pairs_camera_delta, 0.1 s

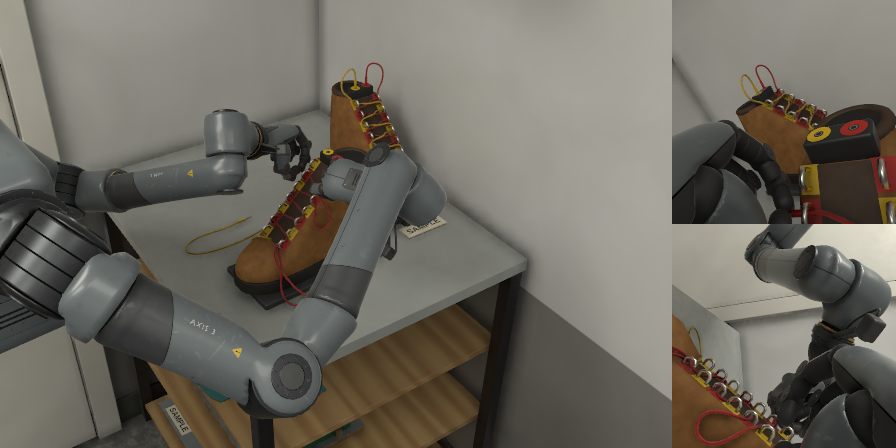R 10 -47 1340, -2 11 99, -91 -41 3, 3, tips 18 33 107, 25 61 108, 6 44 74, -13 40 67. L -68 -100 1465, 32 65 69, -31 76 -57, 0, tips 17 -39 107, 24 -52 108, 6 -45 66, -13 -42 59. Base. Camera 951, 0 -81 -58

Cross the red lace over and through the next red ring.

R: position x=+0 y=+0 z=+0 rotation rx=-0.2 ry=+0.0 rz=+0.0 grip=+3 thumb thumb_x=+0 thumb_y=-2 thumb_z=+0 index index_x=+0 index_y=+2 index_z=+0 middle middle_x=+0 middle_y=+0 middle_z=+0 ring ring_x=+0 ring_y=+0 ring_z=+0 | L: position x=-1 y=-1 z=+2 rotation rx=+0.0 ry=+0.0 rz=+0.0 thumb thumb_x=+1 thumb_y=-1 thumb_z=+0 index index_x=+0 index_y=+3 index_z=-2 middle middle_x=+0 middle_y=+0 middle_z=+0 ring ring_x=+0 ring_y=+0 ring_z=+0 | base forward=+0 left=+0 turn_left=+0.0
